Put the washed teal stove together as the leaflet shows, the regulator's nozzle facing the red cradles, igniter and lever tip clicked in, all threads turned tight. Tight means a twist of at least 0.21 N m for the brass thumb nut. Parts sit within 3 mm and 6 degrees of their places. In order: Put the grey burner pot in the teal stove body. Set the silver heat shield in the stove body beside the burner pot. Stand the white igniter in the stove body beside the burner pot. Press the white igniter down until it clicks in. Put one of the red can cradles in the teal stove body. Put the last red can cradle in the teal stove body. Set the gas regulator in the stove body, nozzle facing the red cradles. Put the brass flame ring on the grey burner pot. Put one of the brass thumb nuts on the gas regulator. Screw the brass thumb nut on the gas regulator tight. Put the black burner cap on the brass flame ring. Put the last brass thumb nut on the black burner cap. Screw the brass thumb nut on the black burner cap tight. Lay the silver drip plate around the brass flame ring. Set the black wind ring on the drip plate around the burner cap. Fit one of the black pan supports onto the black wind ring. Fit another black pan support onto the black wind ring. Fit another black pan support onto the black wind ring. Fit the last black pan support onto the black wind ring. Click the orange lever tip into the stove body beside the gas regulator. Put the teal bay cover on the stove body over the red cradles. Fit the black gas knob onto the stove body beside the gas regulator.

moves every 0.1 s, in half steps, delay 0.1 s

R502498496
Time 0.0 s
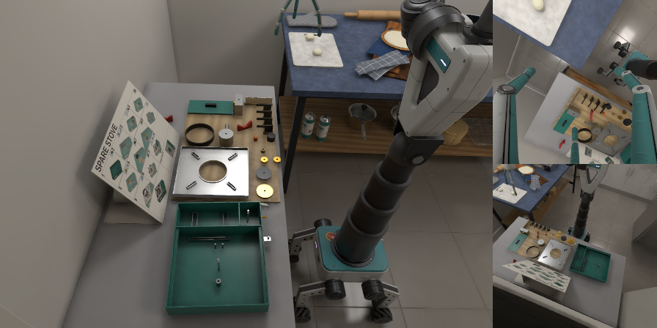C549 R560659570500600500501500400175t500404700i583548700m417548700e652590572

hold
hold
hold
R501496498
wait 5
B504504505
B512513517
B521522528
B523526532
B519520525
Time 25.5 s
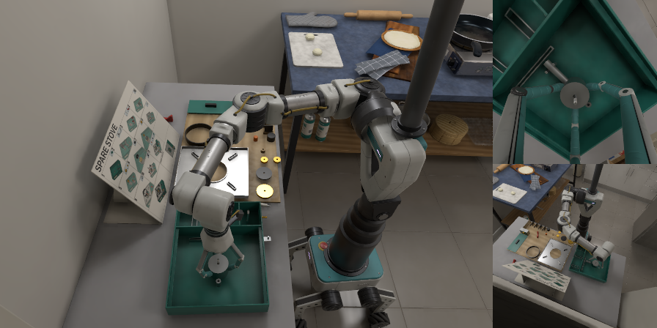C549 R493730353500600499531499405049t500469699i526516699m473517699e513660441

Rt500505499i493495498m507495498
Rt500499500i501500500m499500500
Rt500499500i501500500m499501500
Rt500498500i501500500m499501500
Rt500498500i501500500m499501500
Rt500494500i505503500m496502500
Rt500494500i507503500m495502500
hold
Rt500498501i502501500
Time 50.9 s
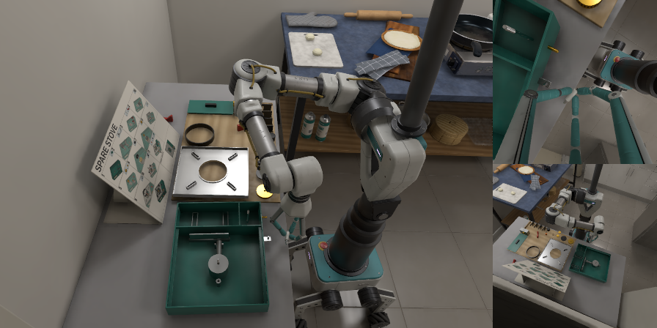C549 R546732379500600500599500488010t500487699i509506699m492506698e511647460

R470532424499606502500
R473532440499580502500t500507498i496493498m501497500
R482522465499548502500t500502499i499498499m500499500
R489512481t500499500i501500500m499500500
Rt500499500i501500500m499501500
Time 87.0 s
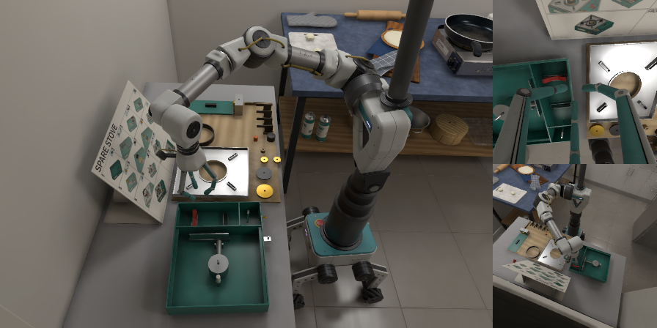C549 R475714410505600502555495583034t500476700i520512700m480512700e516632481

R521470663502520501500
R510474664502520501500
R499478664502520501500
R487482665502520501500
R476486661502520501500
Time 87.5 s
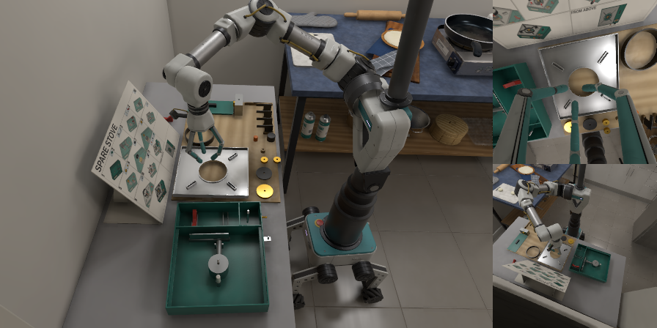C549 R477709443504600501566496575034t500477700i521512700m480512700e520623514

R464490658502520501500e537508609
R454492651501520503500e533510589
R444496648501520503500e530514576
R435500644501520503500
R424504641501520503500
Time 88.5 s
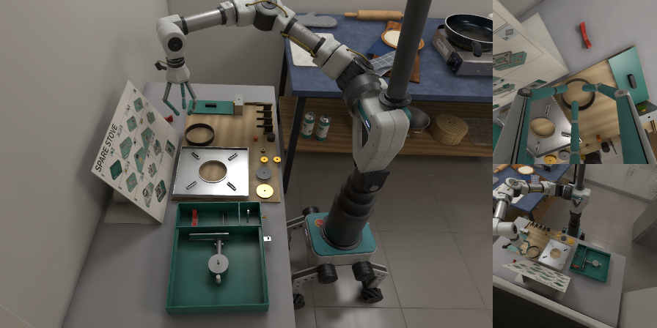C549 R447711504502600499585498552034t500477700i521512700m480512700e527635543

R389552589503516504500
R396564574502514505500
R417570553502510505500
R444568533
R471554515501504503500
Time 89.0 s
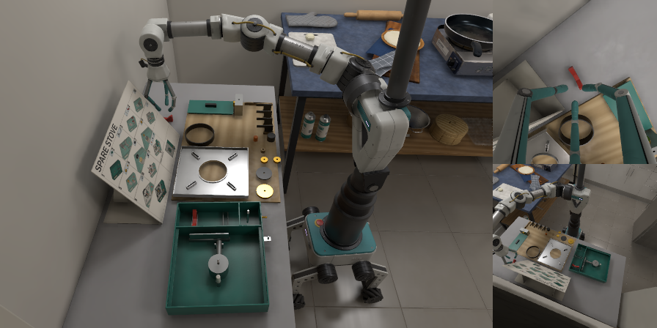C549 R427724519501600500590499544034t500477700i521512700m480512700e516650530

R488532506
hold
hold
hold
hold
hold
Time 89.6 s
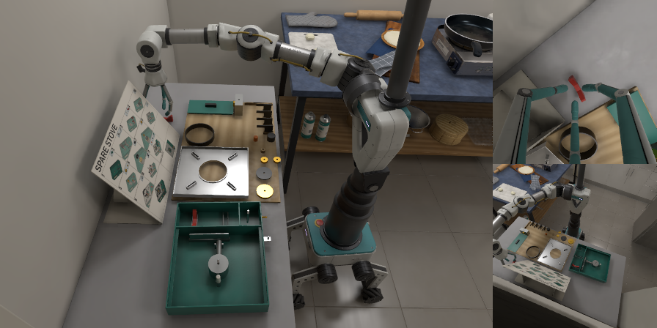C549 R425728520500600500590500543034t500477700i521512700m480512700e515653527

hold
R507496495
hold
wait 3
R507520499
R508540502502502501500
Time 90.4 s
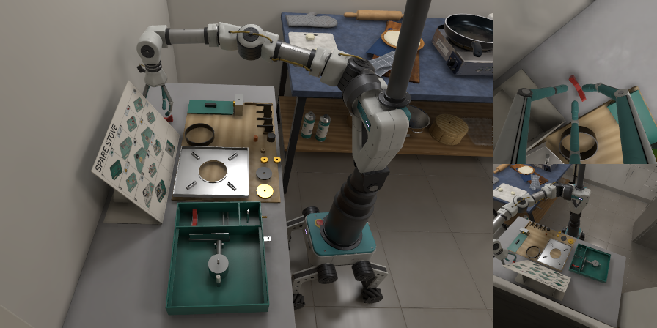C549 R425728519500600500590500543034t500477700i521512700m480512700e515653528

R508556502
R506554501
R505536498
hold
hold
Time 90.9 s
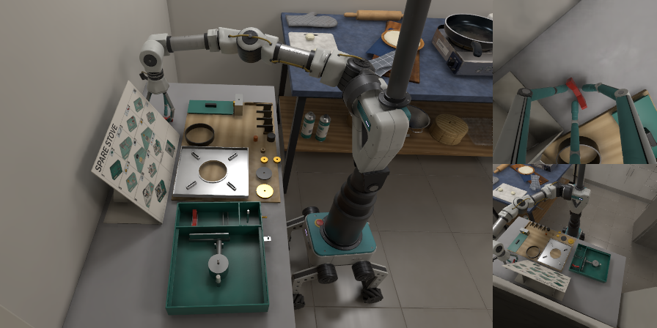C549 R426738520500600501590500543034t500477700i521512700m480512700e515657529

Rt500504500i497498500m503498500
Rt500506500i495497500m505497500
Rt500506500i495497500
Rt500506500i495497500m505497500
Rt500506500i495497500m505497500
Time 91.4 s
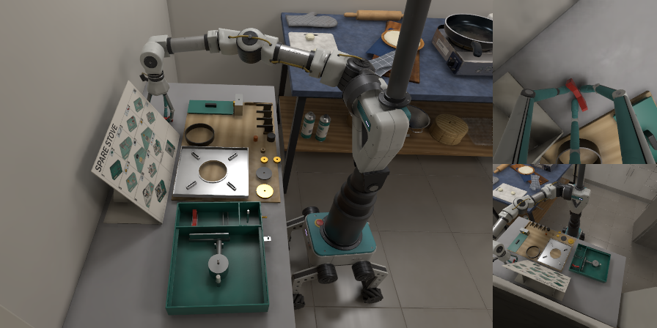C549 R425738520500600501590500543023t500483700i516509700m484509700e515657529

Rt500506500i495497500m505497500
Rt500501500i499499500m505497500
Ri499499499m505497499
Rm506497499
Rm506498499
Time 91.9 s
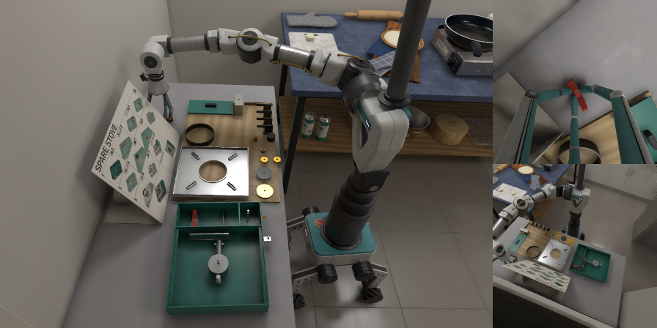C549 R425738520500600501590500543014t500487700i514508701m490505700e515657529

hold
Rt500506498i492496497m506498497
Rt500511496i485492494m512494494
Rt500514495i480489492m517491492
Ri480488492m516494494
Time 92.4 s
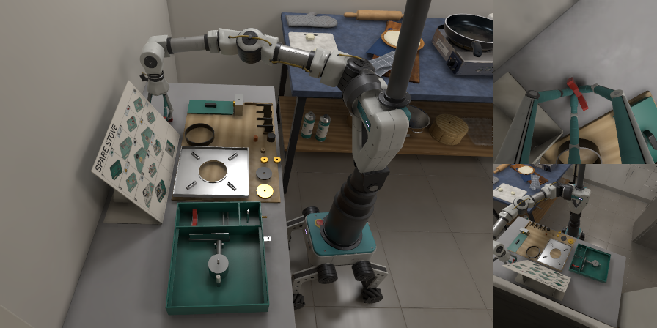C549 R425738520500600501590500543008t500491699i514508700m494501698e515657529

R505492498m515496495
R505486498t500510496i481488492
R505474498m515497494
R505466498
R504460497
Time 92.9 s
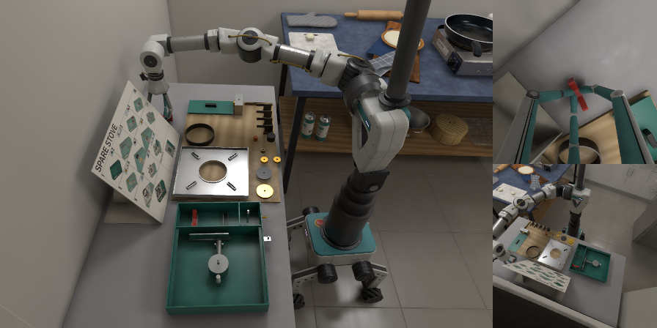C549 R426736520500600501590500543006t500493698i514508700m495500698e516656529

R504462497
R505472498
R505482498t500509497i482487492m516498494
hold
hold
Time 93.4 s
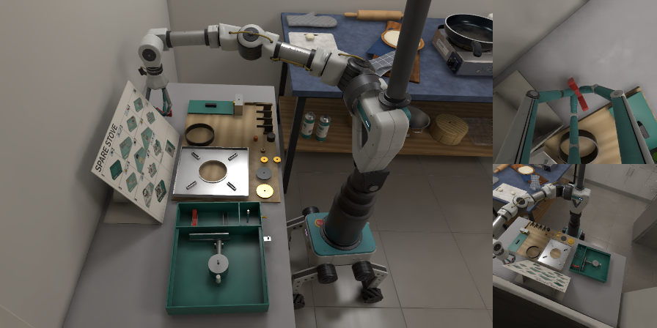C549 R426731520500600501590500543006t500493698i514508700m495500698e516654529

hold
R509468495i481487492m516499495
R516438490500496500500
R535404473499488502500t500510496i480490492m514494493
R556390453500478500500e532424535
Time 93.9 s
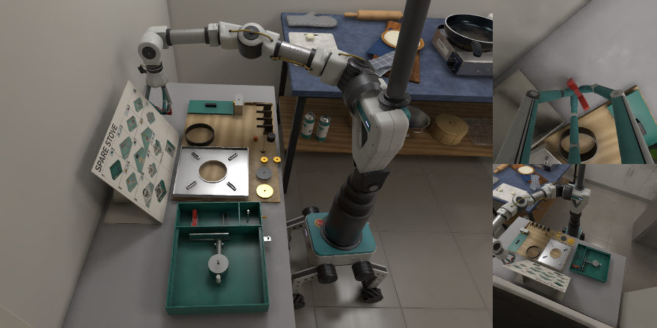C549 R426726519500600500590500544006t500493698i515507700m496501698e517649531

R577392433500468500500e542418547
R592406415502460501500e545420544
R604426399500454500500i482488492m515495494
R609440388500450500500
R611454380500448500500
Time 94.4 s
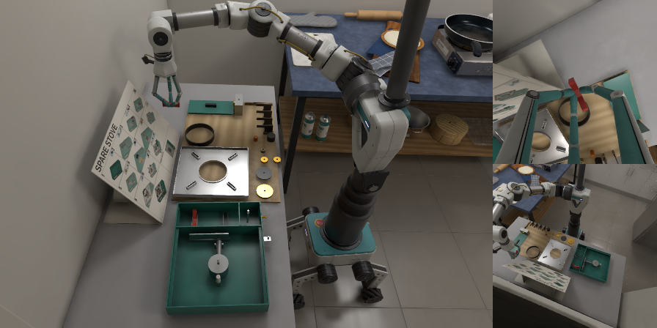C549 R440708506498600501579501561006t500493698i513508700m495500698e525635539

R605466373502446501500
R599476372502446501500
R597482371500446500500
R594490368500446500500e492480470
R590496363500446500500i482487492
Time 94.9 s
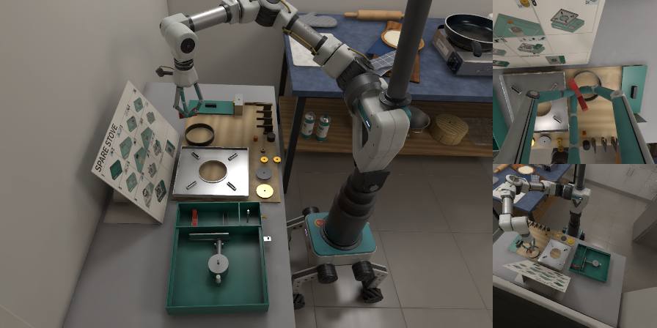C549 R462702479497600501548501588006t500493698i514508700m495500698e529627540

R587500360502446501500
R584506358502446501500
R580510356502446501500
R576514355502444501500e471492413
R573516353502446501500
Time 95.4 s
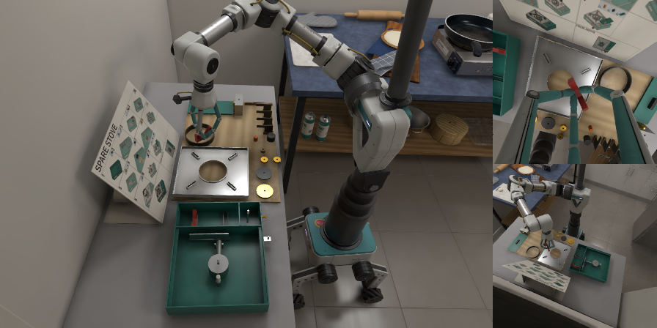C549 R477702454495600501516499599006t500493698i514508700m495500698e525624530

R567520352502446501500
R562526352502448501500i482487492m515496494
R557530354502448501500
R551534352502448501500
R547538352504450502500e484522371
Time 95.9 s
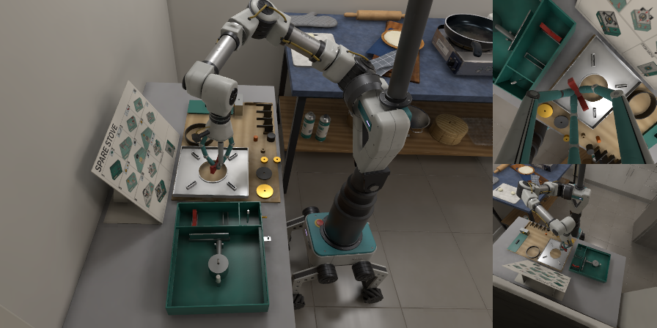C549 R490707425494600501479497598006t500493698i514507700m495500698e519624508

R542544358504454502500
R535548372501458503500
R524550403501468503500
R514546434499478502500
R508532464
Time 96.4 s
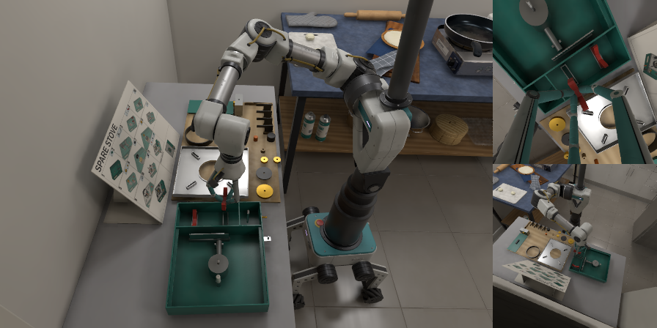C549 R497717397493600502448495585006t500493698i514507700m495500698e517630481

R504516482
hold
hold
hold
hold
hold
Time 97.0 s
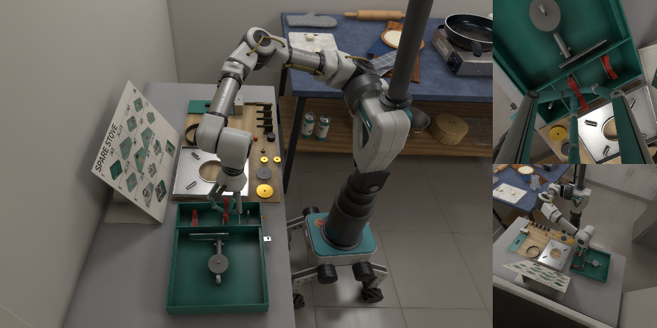C549 R498720393493600501445495584006t500493698i514507700m495500698e517632479

R500498500
Ri482487492m515497494
R500500500
hold
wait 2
R503516499
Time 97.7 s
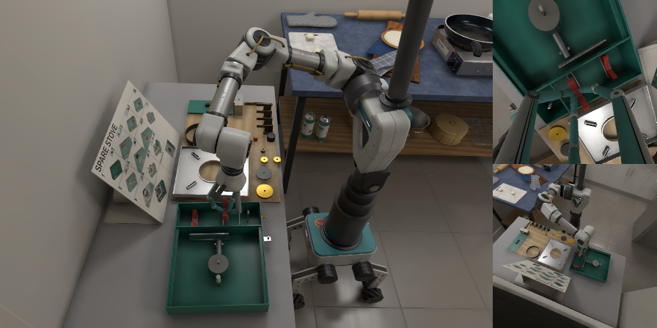C549 R497721394493600501445495584006t500493698i514507700m495500698e517632480

R503534499
R503554499
R501560498
R503554499
R503544499
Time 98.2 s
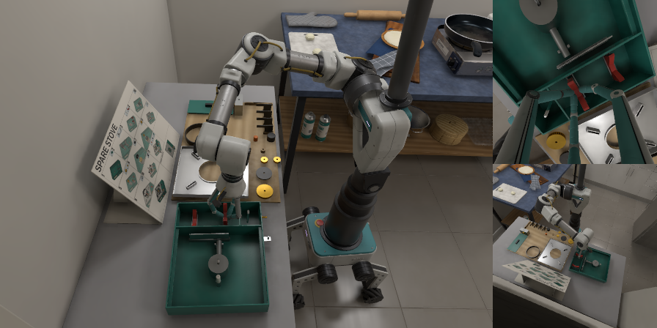C549 R497730394493600501445495584006t500493698i514507700m495500698e515637479

R503528499
R505516498
R501506498
R499504497
hold
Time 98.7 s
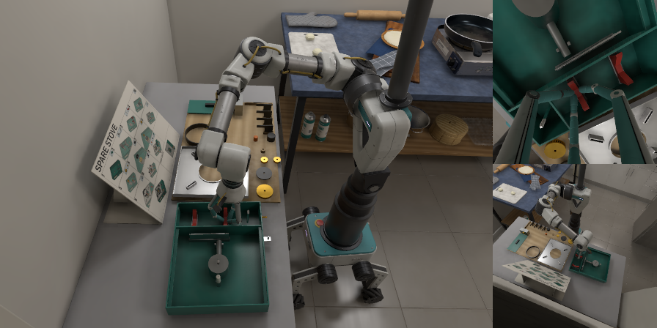C549 R498734394493600501445495584006t500493698i514507700m495500698e515639478

R501500498
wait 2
R502498496
R503498495
hold
R503500495
hold
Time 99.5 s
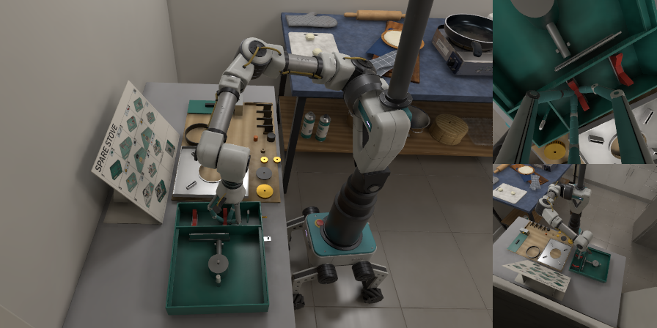C549 R497735393493600501446495584006t500493698i514507700m495501698e515639478

hold
R503498495t500505498i490493496m508498497
R502498492t500499500i500499500m500499500
R502494492i501500500m499500500
R502492492t500498500i501500500m499501500
R503490495t500498500i502500500m499501500
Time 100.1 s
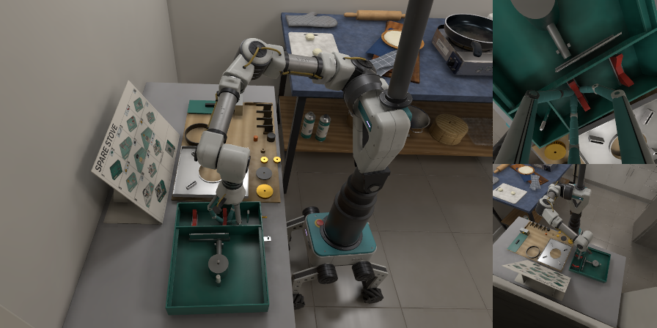C549 R497734393493600501446495584009t500491698i516509700m494501698e515639477

R502490496t500497500m498501500
Rt500492501i504502500m492505501
Rt500492501i502502499m492506501
Rt500491502i499500499m494505501
Rt500492502i497499500m497503501
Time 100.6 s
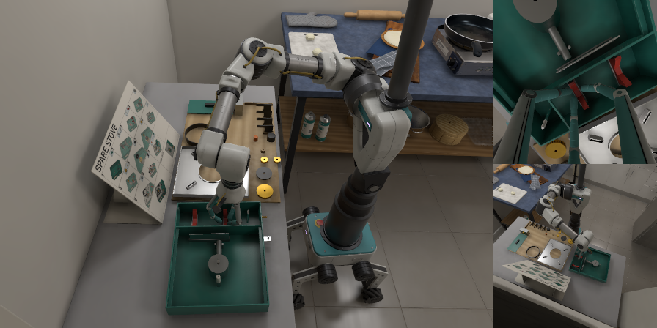C549 R497733392493600501445495584022t500486698i519511700m486507699e515639477

R504498495t500492502
Rt500492502
R505484494t500492502
R505460494t500491502m500501500
R505430494502500501500e511466501
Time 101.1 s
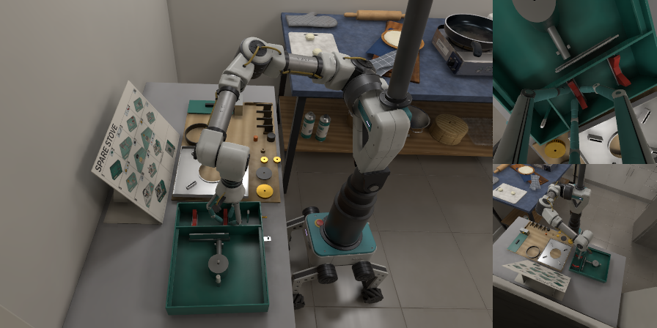C549 R497733393493600501445495584023t500483699i517510700m484509700e515639478

R504406497e514454502
R503400499t500502500e514454502
R503410499t500505499e513460502
R501436498t500505499e508470502
R501462498t500503499e504486500
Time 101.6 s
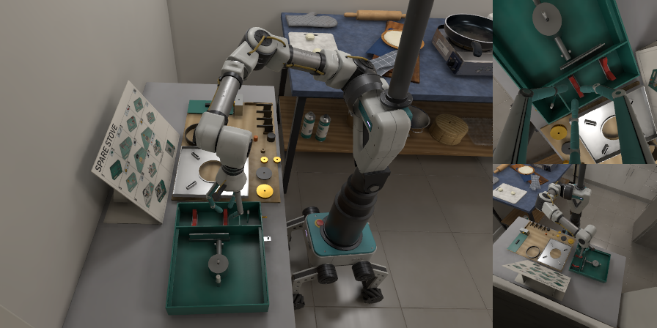C549 R497717392492600501445495584027t500478700i517510700m484509700e517631478

hold
hold
hold
R503498499
B500501500
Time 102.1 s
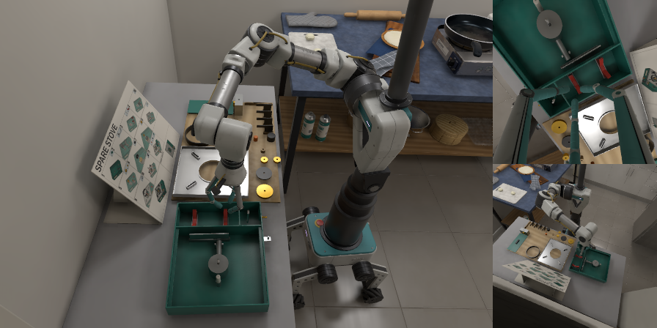C549 R497712392493600501445495584025t500481699i517510700m484509700e518628478

B500508500
B500520500
B500536500
B501549500
B501558500
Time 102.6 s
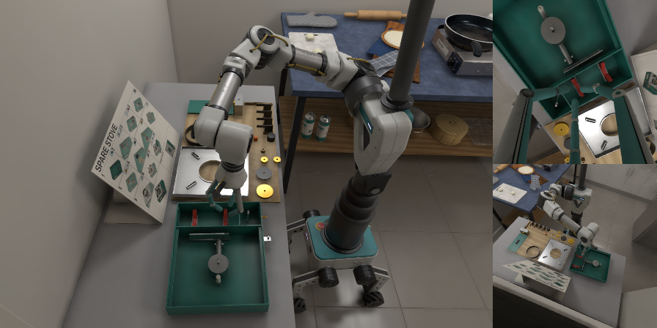C549 R498712384493600501445495584025t500481699i517510700m484509700e520629464

B501562501
B500562501
B500558500
B500550500
B501539500
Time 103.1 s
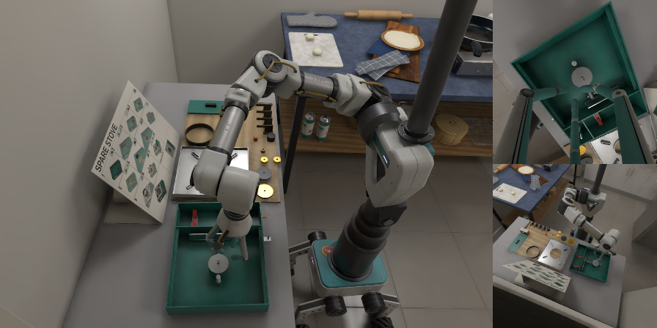C549 R501712352492600502445494583025t500481699i517510700m484509700e522628438

B501525501
B500511501
hold
hold
hold
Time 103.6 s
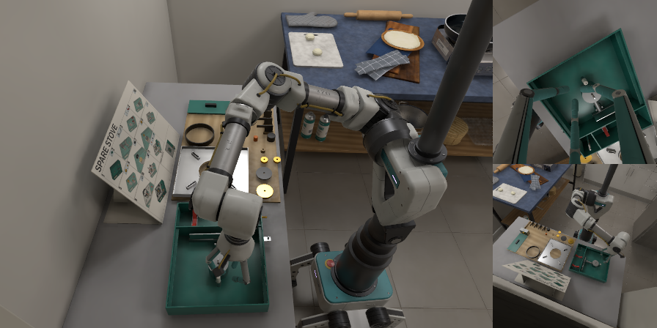C549 R502712341492600502445494583025t500481699i517510700m484509700e522628429

hold
hold
hold
hold
hold
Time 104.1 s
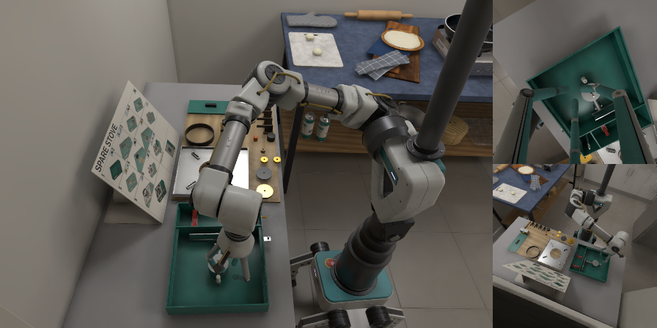C549 R502712342493600501445495583025t500481699i517510700m484509700e522628428

hold
R502480519500504500500t500495500i505503500m495503500
R502462543500508500500t500489500i509505500m490506500
R502452583498514499500t500485500i513508500m486508500
R503454619498518499500t500487500i512507500m488507500
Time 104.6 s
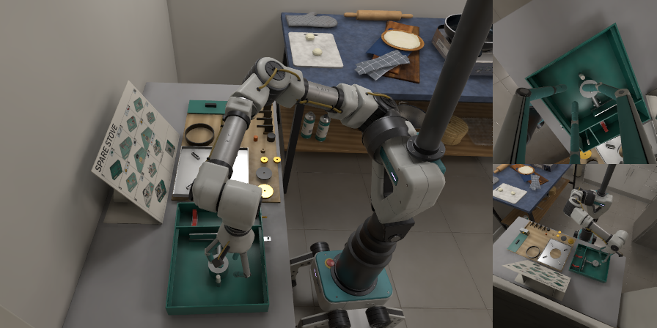C549 R502709345492600502447495585042t500472700i523514700m476514700e523627430

R503462646498522499500
R502470658499524497500e514478651
R503476661499526497500
R503482661499526497500
R503488659499526497500
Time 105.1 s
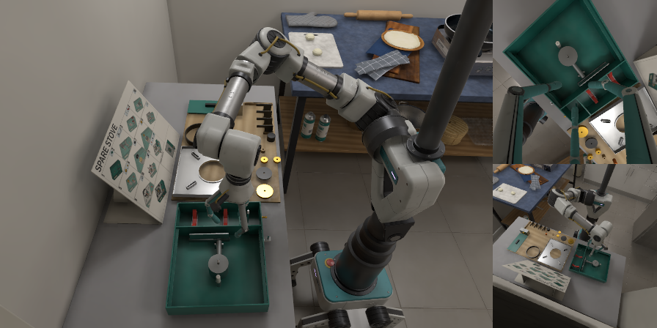C549 R502702378493600500463497593063t500462699i533519700m467519700e526621464

R503492659499526497500e543510645
R503492659501526498500e552512640
R503494659501526498500e562514639
R503496659501526498500
R503498659499526497500
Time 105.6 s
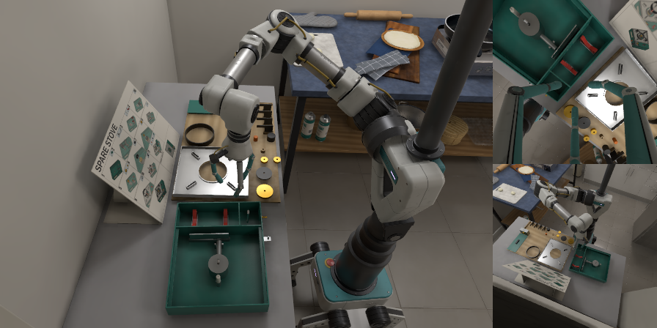C549 R502701411494600500480499598063t500462699i533519700m467519700e537623494

R503500659500526496500
R503500657501526498500e581542614
R502502658501526498500e585546605
R503504659501526498500e590548599
R503504659501526498500e591556592
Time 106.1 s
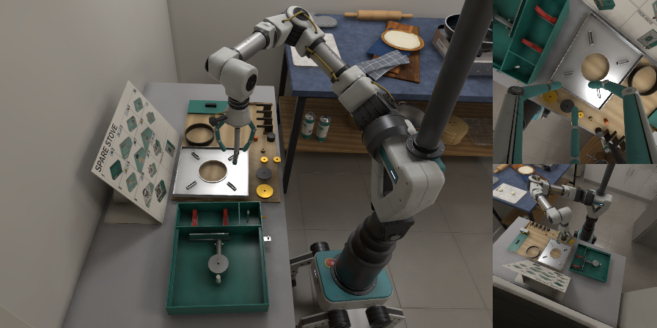C549 R502701440496600500496500600063t500462699i533519700m467519700e550630513

R503506657501526498500e588556580
R502506654501526498500e584556569
R503510657501526498500
R503512661501526498500
R504514664501526498500
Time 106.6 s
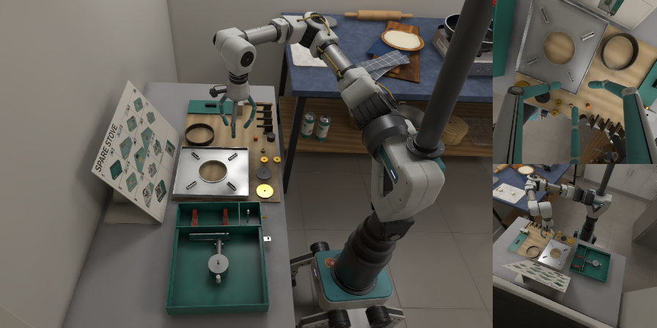C549 R502704475497600500516501599063t500462699i533519700m467519700e571644532

R503514661501526498500
R503516657501526498500
R504518653502526496500
R504520653502524496500
R502524652501524498500
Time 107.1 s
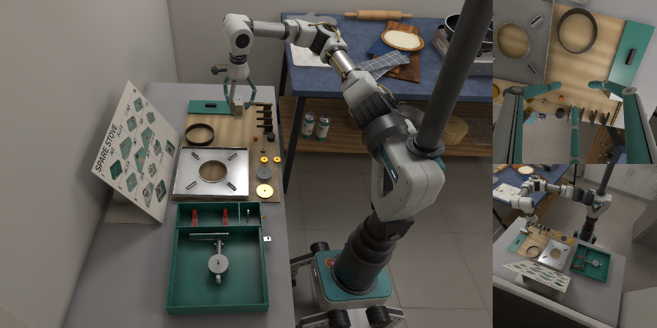C549 R502707504499600499532501595063t500462699i533519700m467519700e582653538

R502530652503524499500
R504536644503524499500
R503540628503522499500
R502542597503516499500
R503542568502510501500
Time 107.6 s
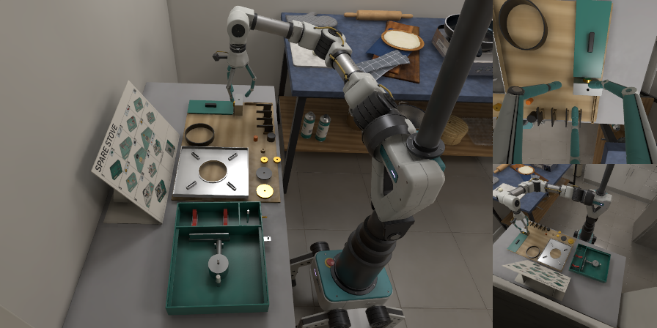C549 R502715535500600499548501588063t500462699i533519700m467519700e590660541

R502530537502506501500
R503516517
hold
hold
hold
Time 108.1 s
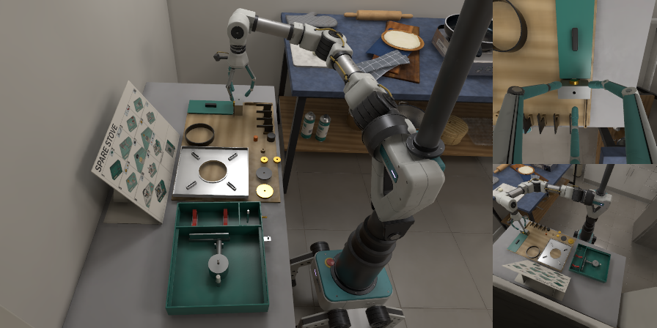C549 R502719540500600500550500586063t500462699i533519700m467519700e591661541

hold
hold
R503496495
hold
R503496495
hold
R502496496
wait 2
R502512496
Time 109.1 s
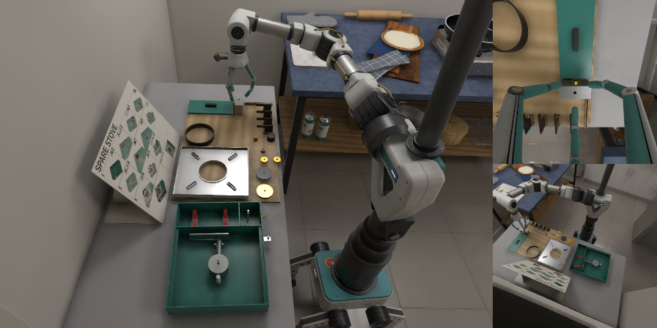C549 R502719540500600500550500586063t500462699i533519700m467519700e591661541

R501528498
R503538499
R503536499
R504524497
hold
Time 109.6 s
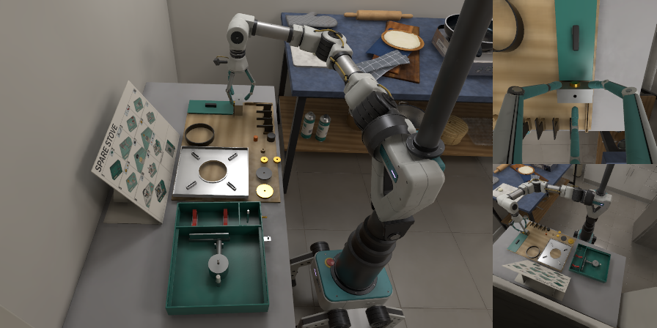C549 R502725540500600500550500586063t500462699i533519700m467519700e591662541

hold
Rt500503500i497498500m503498500
Rt500508500i492495500m507495500
Rt500512500i489494500m511494500
Rt500501499i498499499m502499499
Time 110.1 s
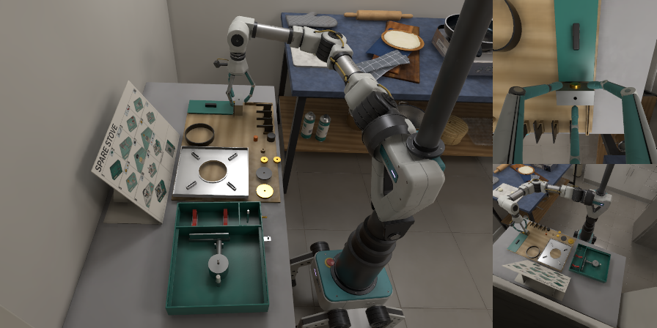C549 R502726540500600500550500586056t500466700i530517700m470517700e592662541

Rt500504499i494496498m507496498
Rt500510497i486492495m515492495
Rt500516496i480489494m521488494
R503490499i484494496m522487493
R503484499t500512497i485499497m526483491
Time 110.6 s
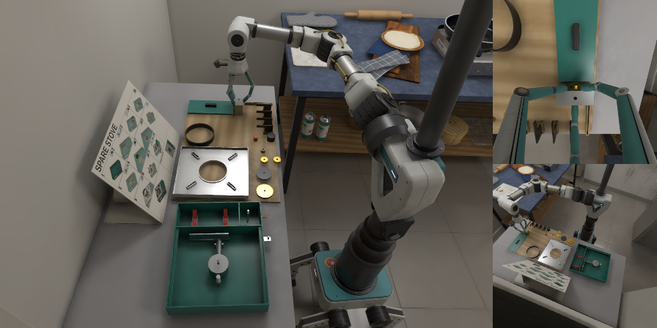C549 R502726540500600500550500586034t500478697i517505696m475515699e592662541

R501474498t500510498i487503498m524484493
R502464496i486504497m522484493
R502458496t500508498i485504497m523483492
R502458496t500505499i488505498m521484493
R504468497t500507499i486504497m524483492
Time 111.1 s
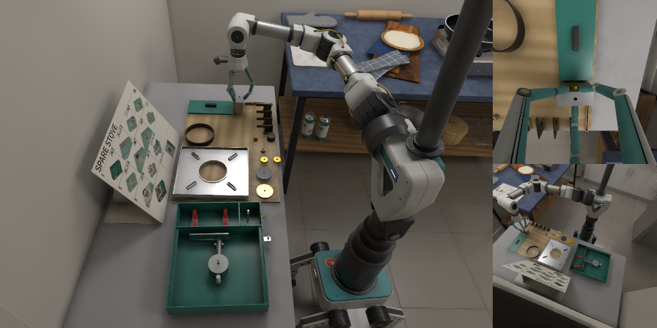C549 R502721540500600500550500586032t500480697i516507697m473515700e591662541

Rt500509497i487495495m526486492
Rt500509497
Rm525487492
Ri488501497m523485492
hold
